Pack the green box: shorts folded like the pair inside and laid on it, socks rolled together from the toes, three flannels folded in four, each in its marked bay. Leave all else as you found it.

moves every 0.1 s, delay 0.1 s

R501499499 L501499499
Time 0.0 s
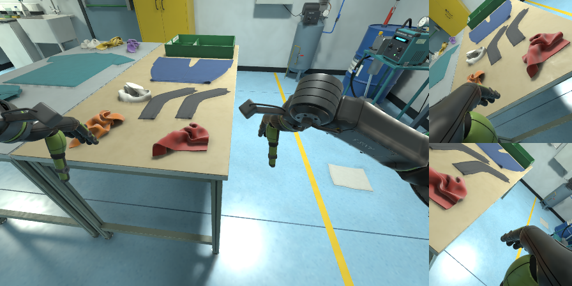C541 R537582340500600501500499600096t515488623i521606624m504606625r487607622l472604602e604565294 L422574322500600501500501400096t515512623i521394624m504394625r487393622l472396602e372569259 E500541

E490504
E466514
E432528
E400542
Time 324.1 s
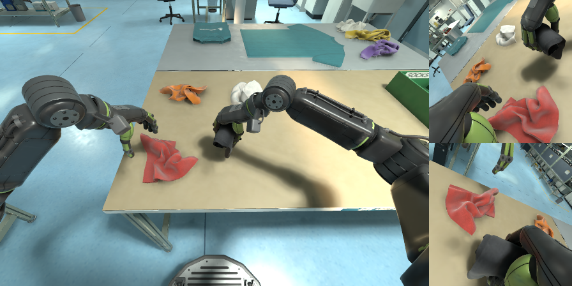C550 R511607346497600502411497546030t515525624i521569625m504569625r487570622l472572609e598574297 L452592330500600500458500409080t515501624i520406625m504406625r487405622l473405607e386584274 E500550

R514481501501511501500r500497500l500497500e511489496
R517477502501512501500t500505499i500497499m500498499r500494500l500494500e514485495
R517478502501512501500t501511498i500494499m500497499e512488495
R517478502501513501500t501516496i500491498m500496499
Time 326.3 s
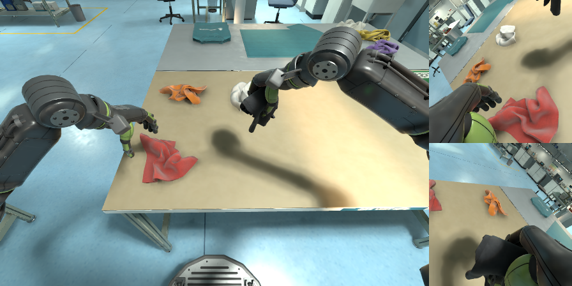C550 R532579350496600507450492586025t515527625i521566625m504566625r487567621l472569609e609560291 L452592330500600500458500409080t515501624i520406625m504406625r487405622l473405607e386584274 E500550

B501493500
R501499499t500501499 B501492500
B500491500
Rt500501499 B500490501
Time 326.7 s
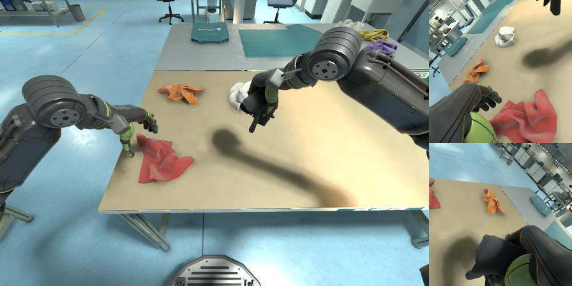C550 R532579350496600507450492586024t515527624i521566625m504566625r487567621l472569609e609560291 L452592330500600500458500409080t515501624i520406625m504406625r487405622l473405607e385584274 E500550

B501490501
B501490500
B500490500
Rt499501500 B500490500
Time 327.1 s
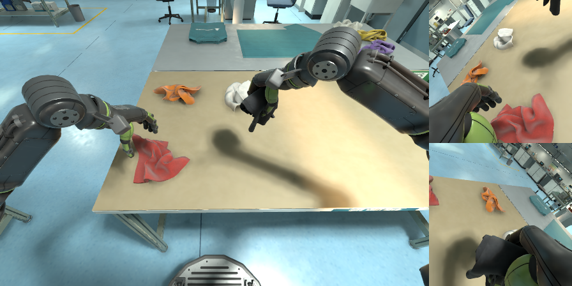C550 R532579350496600507450492586024t515527624i521566625m504566625r487567621l472569609e609560291 L452592330500600500458500409080t515501624i520406625m504406625r487405622l473405607e385584274 E500550

B500490500
B501490500
Rt500501501 B501491500
B500493500
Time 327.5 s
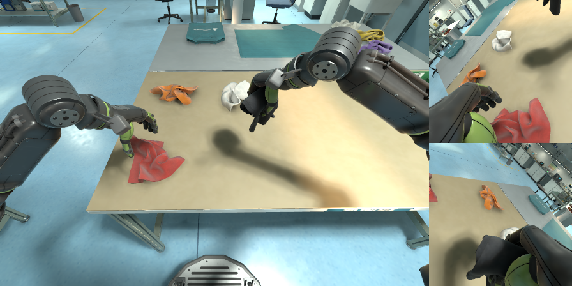C550 R532579350496600507450492586024t514527624i521566625m504566625r487567621l472569609e609560291 L452592330500600500458500409080t515501624i520406625m504406625r487405622l473405607e386584275 E500550

B500494500
B500495501
B500496501
Rt501501499
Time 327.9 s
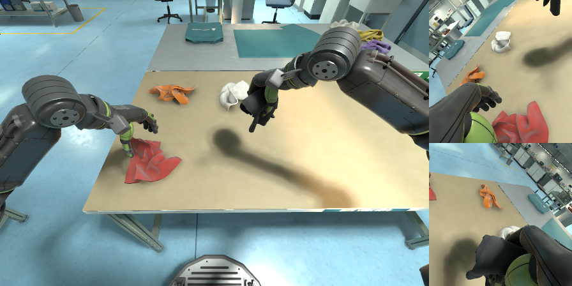C550 R532579349496600507450492586024t514528625i521566625m504566625r487567621l472569609e609560291 L452592330500600500458500409080t515501624i520406625m504406625r487405622l473405607e385584274 E500550

B500499499
Rt501500499 B500499499
B500498500
B500497501
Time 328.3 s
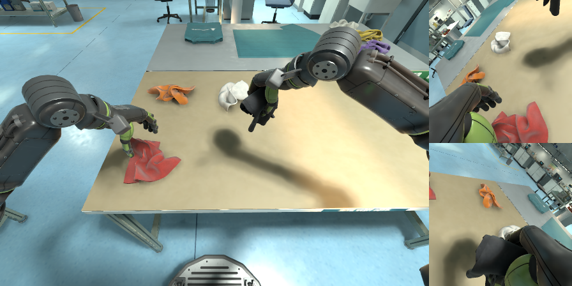C550 R532579350496600507450492586023t515528624i521566625m504566625r487567621l472569609e609560291 L452592330500600500458500409080t515501624i520406625m504406625r487405622l473405607e386584274 E500550

B500495500
B501494500
Rt500501500 B501493500
B500493500
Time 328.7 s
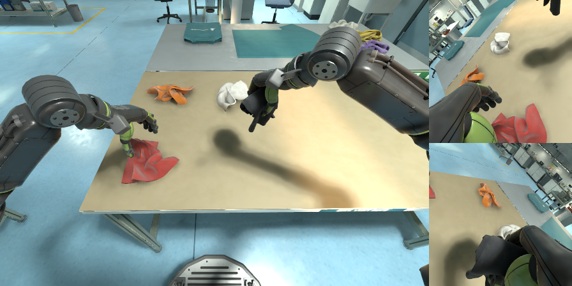C550 R532579350496600507450492586024t515527624i521566625m504566625r487567621l472569609e609560291 L452592330500600500458500409080t515501624i520406625m504406625r487405622l473405607e385584274 E500550

B500492500
B500491500
B501490501
Rt500501501 B501490501
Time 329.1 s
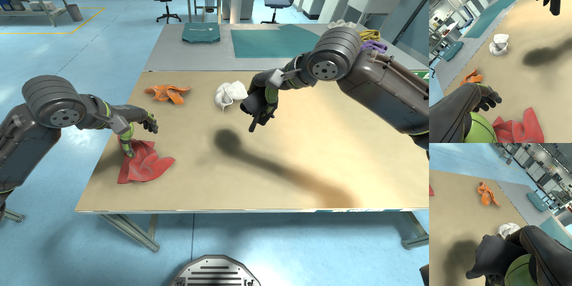C550 R532579349496600507450492586024t515527624i521566625m504566625r487567621l472569609e609560291 L452592330500600500458500409080t515501624i520406625m504406625r487405622l473405607e385584274 E500550

B500490500
Rt499501500 B500489500
B501489500
B501490500
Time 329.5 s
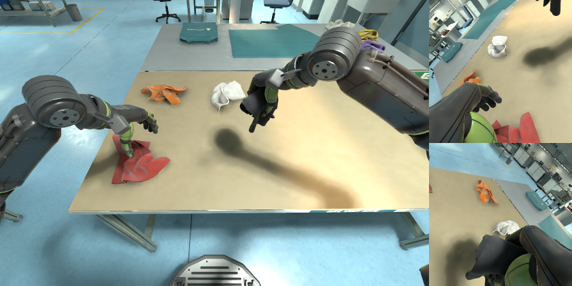C550 R532579350496600507450492586024t515527625i521566625m504566625r487567621l472569609e609560291 L452592330500600500458500409080t515501624i520406625m504406625r487405622l473405607e385584274 E500550

B500490500
B500490500
B500491500
Rt501500500 B500492500
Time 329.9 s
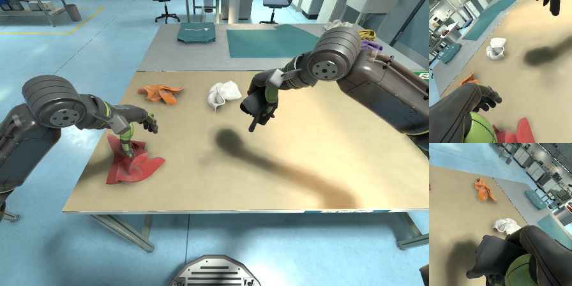C550 R532579350496600507450492586024t514527625i521566625m504566625r487567621l472569609e609560291 L452592330500600500458500409080t515501624i520406625m504406625r487405622l473405607e385584274 E500550

B501492501
B501493501
B500495500
B500496500
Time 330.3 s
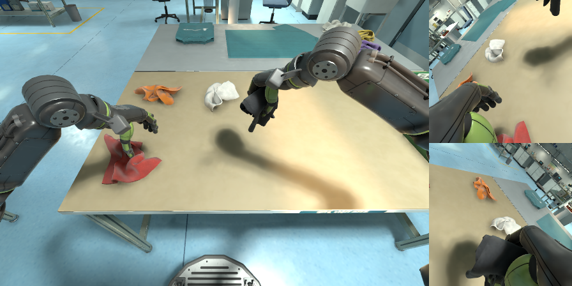C550 R532579350496600507450492586024t515527625i521566625m504566625r487567621l472569609e609560291 L452592330500600500458500409080t515501624i520406625m504406625r487405622l473405607e386584274 E500550

Rt500501499 B500497500
B500498500
hold
B500499500
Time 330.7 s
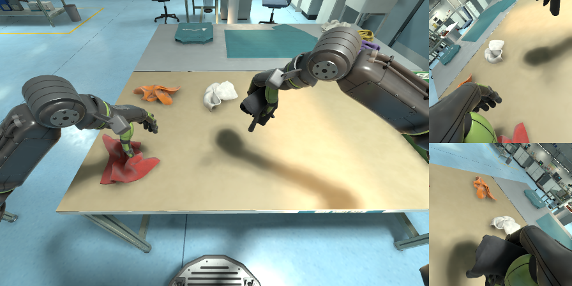C550 R532579350496600507450492586024t515527624i521566625m504566625r487567621l472569609e609560291 L452592330500600500458500409080t515501624i520406625m504406625r487405622l473405607e385584274 E500550

B500498500
Rt500501500 B500497500
B500496500
B500494500
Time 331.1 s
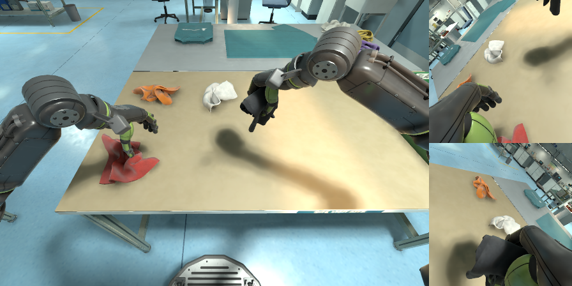C550 R532579350496600507450492586024t515527624i521566625m504566625r487567621l472569609e609560291 L452592330500600500458500409080t515501624i520406625m504406625r487405622l473405607e386584274 E500550

B501493500
Rt500501501 B501492500
B500492500
B500491501
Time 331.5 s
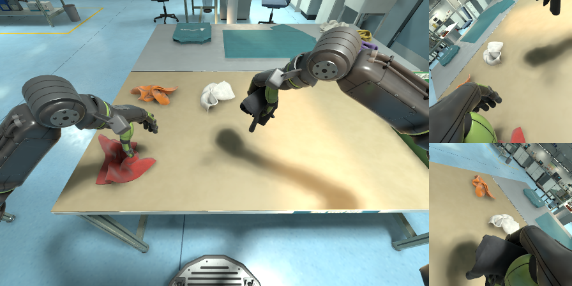C550 R532579350496600507450492586024t515527625i521566625m504566625r487567621l472569609e609560291 L452592330500600500458500409080t515501624i520406625m504406625r487405622l473405607e385584274 E500550

B501490501
B501490500
B500490500
Rt499500499 B500489500
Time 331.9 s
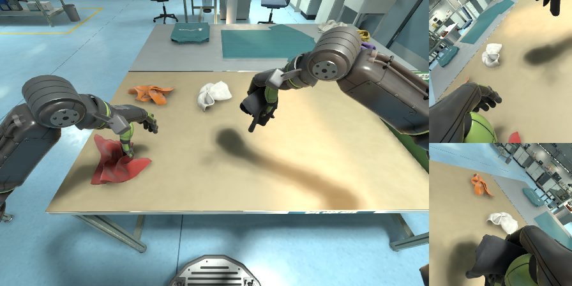C550 R532579350496600507450492586024t515527625i521566625m504566625r487567621l472569609e609560291 L452592330500600500458500409080t515501624i520406625m504406625r487405622l473405607e386584274 E500550

B500489500
B501490500
B501490500
B500490500
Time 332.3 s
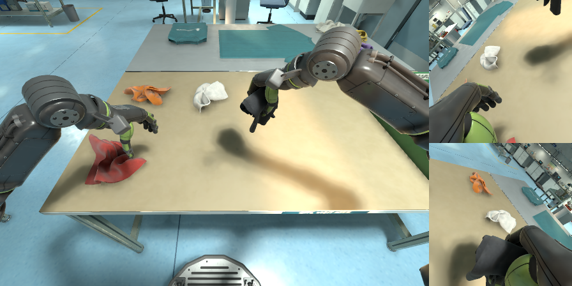C550 R532579350496600507450492586024t514527624i521566625m504566625r487567621l472569609e609560291 L452592330500600500458500409080t515501624i520406625m504406625r487405622l473405607e385584274 E500550

Rt500501500 B500491501
Rt501501500 B500492501
B501492500
B501493500
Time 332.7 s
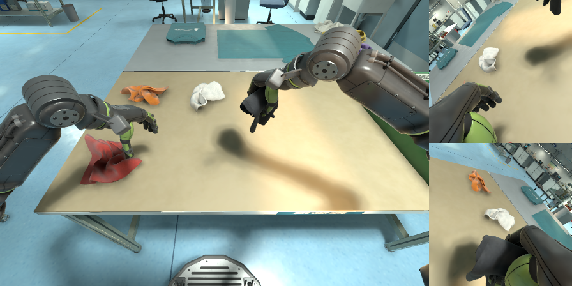C550 R532579349496600507450492586024t515527624i521566625m504566625r487567621l472569609e609560291 L452592330500600500458500409080t515501624i520406625m504406625r487405622l473405607e385584274 E500550

B500495500
B500496500
B500497500
Rt500501500
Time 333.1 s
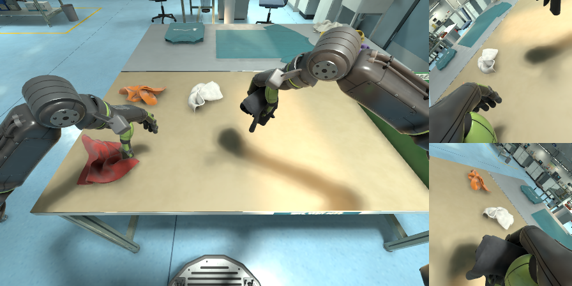C550 R532579350496600507450492586024t515527624i521566625m504566625r487567621l472569609e609560291 L452592330500600500458500409080t515501624i520406625m504406625r487405622l473405607e385584274 E500550

B500499500
hold
B500497500
B500496500
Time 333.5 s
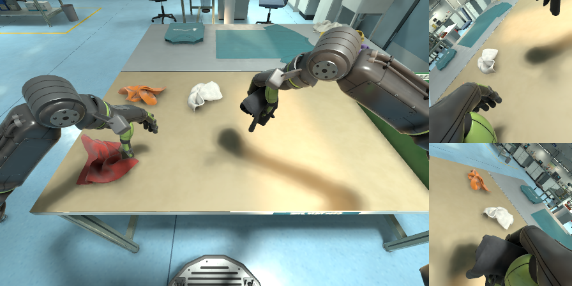C550 R532579350496600507450492586024t515527624i521566625m504566625r487567621l472569609e609560291 L452592330500600500458500409080t515501624i520406625m504406625r487405622l473405607e386584274 E500550

B500495500
B500494500
B501492500
B501491500
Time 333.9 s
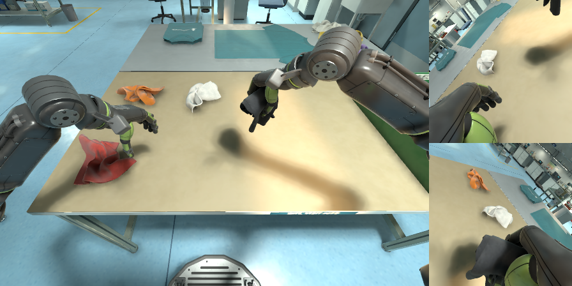C550 R532579350496600507450492586024t515527624i521566625m504566625r487567621l472569609e609560291 L452592330500600500458500409080t515501624i520406625m504406625r487405622l473405607e386584274 E500550

B500490500
Rt500501499 B500490501
B501490501
B501490500
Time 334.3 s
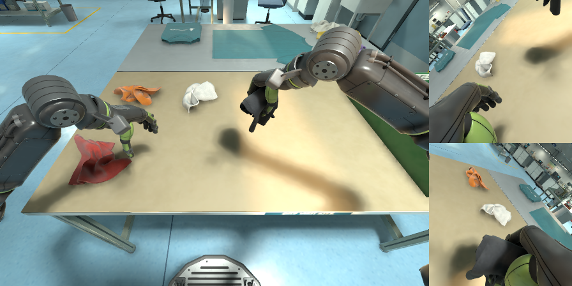C550 R532579350496600507450492586024t515527624i521566625m504566625r487567621l472569609e609560291 L452592330500600500458500409080t515501624i520406625m504406625r487405622l473405607e385584274 E500550

Rt500501500 B500490500
B500490500
B500490500
B501491500
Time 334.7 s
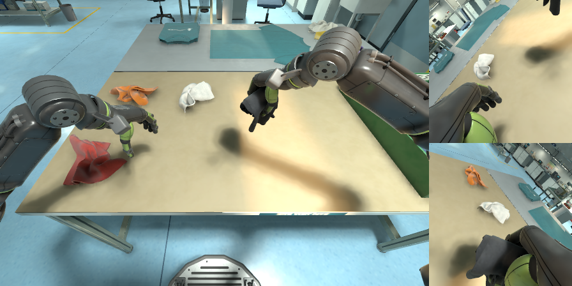C550 R532579350496600507450492586024t515528624i521566625m504566625r487567621l472569609e609560291 L452592330500600500458500409080t515501624i520406625m504406625r487405622l473405607e386584274 E500550

B501492500
Rt500501501 B500493500
B500495500
B500496500
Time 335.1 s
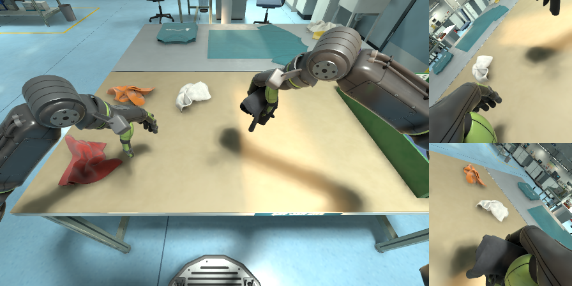C550 R532580350496600507450492586024t515527625i521566625m504566625r487567621l472569609e609560291 L452592330500600500458500409080t515501624i520406625m504406625r487405622l473405607e385584274 E500550

hold
hold
Rt500500499 B500499500
B500498501
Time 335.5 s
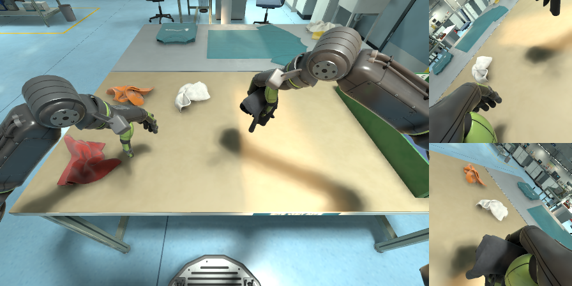C550 R532579350496600507450492586023t515528625i521566625m504566625r487567621l472569609e609560291 L452592330500600500458500409080t515501624i520406625m504406625r487405622l473405607e385584274 E500550

B500496501
B500495500
B501494500
B501493500
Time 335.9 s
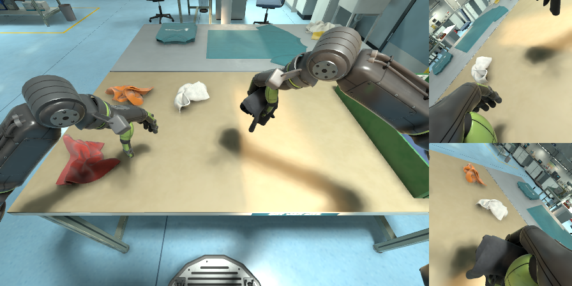C550 R532579350496600507450492586024t515527624i521566625m504566625r487567621l472569609e610560291 L452592330500600500458500409080t515501624i520406625m504406625r487405622l473405607e386584274 E500550

B500491500
Rt500501500 B500491500
B501490500
B501490500
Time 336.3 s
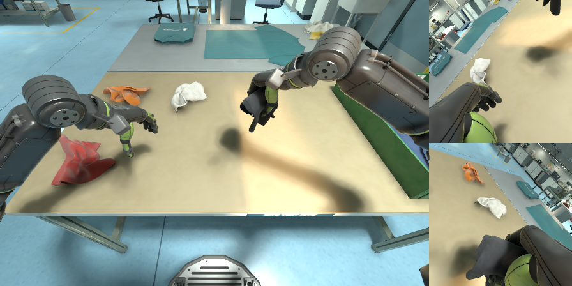C550 R532579350496600507450492586024t515527624i521566625m504566625r487567621l472569609e609560291 L452592330500600500458500409080t515501624i520406625m504406625r487405622l473405607e385584274 E500550

B500489500
B500490500
B500490501
B501490501
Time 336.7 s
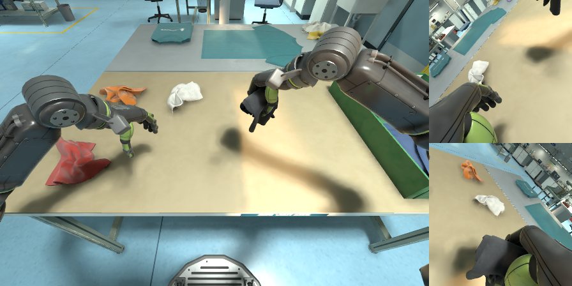C550 R532579350496600507450492586024t515527624i521566625m504566625r487567621l472569609e609560291 L452592330500600500458500409080t515501624i520406625m504406625r487405622l473405607e385584274 E500550

B501491500
B500492500
B500493500
B500494500
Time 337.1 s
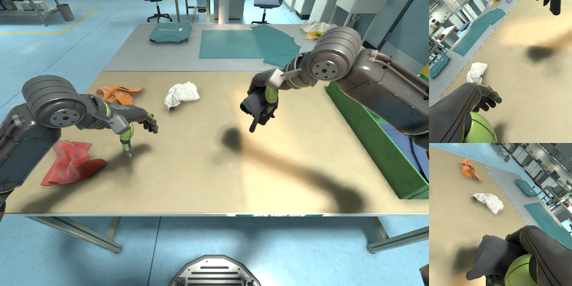C550 R532580350496600507450492586024t515527624i521566625m504566625r487567621l472569609e609560291 L452592330500600500458500409080t515501624i520406625m504406625r487405622l473405607e385584274 E500550

B500496500
B500497500
hold
hold
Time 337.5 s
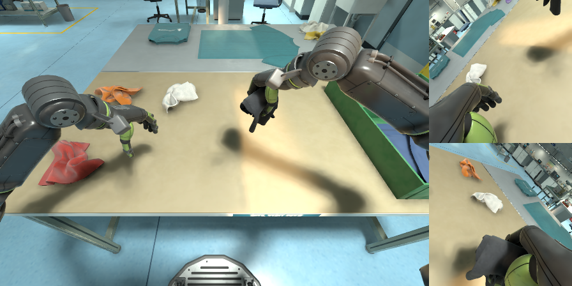C550 R532579350496600507450492586024t515527624i521566625m504566625r487567621l472569609e609560291 L452592330500600500458500409080t515501624i520406625m504406625r487405622l473405607e385584274 E500550

B500499500
B500497500
Rt500501500 B500495500
B501494500
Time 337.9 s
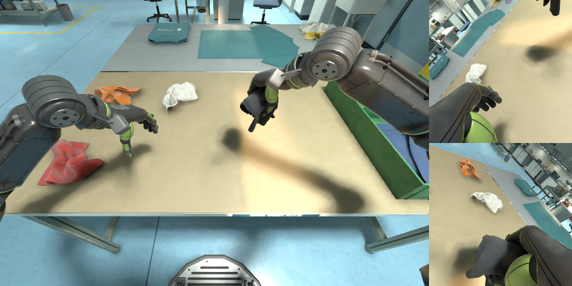C550 R532579350496600507450492586024t515527624i521566625m504566625r487567621l472569609e610560291 L452592330500600500458500409080t515501624i520406625m504406625r487405622l473405607e386584274 E500550

B501493500
B500492501
B500491501
B500490500
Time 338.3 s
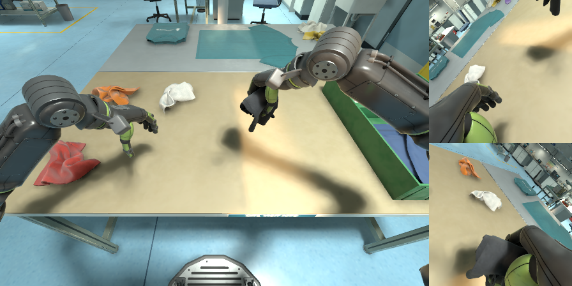C550 R532580350496600507450492586024t515527624i521566625m504566625r487567621l472569609e609560291 L452592330500600500458500409080t515501624i520406625m504406625r487405622l473405607e385584274 E500550

B501490500
B501490500
B500489500
B500489500
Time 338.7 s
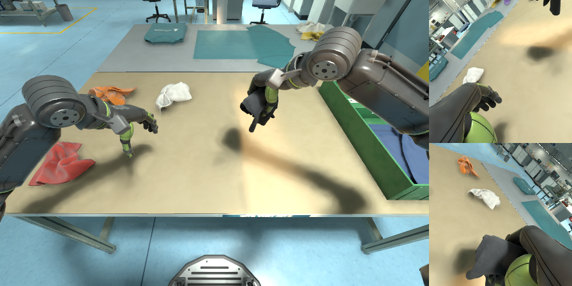C550 R532579350496600507450492586024t515527624i521566625m504566625r487567621l472569609e609560291 L452592330500600500458500409080t515501624i520406625m504406625r487405622l473405607e385584274 E500550

B501490500
B501491500
B500492500
B500493501
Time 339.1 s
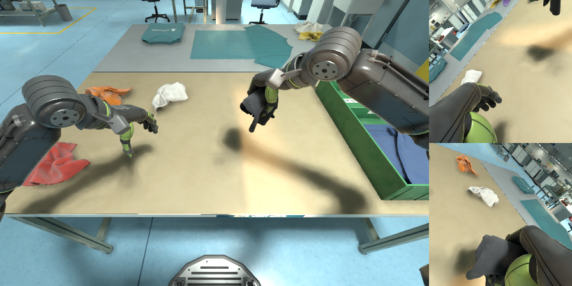C550 R532579350496600507450492586024t515527624i521566625m504566625r487567621l472569609e609560291 L452592330500600500458500409080t515501624i520406625m504406625r487405622l473405607e385584274 E500550

B500494501
B500495500
B500497500
hold
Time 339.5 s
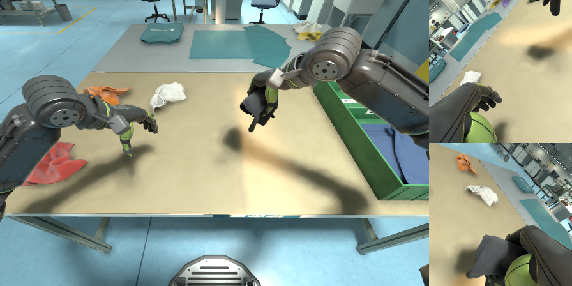C550 R532579350496600507450492586024t515527624i521566625m504566625r487567621l472569609e609560291 L452592330500600500458500409080t515501624i520406625m504406625r487405622l473405607e385584274 E500550

B500499500
B500498500
B500497500
B500496500
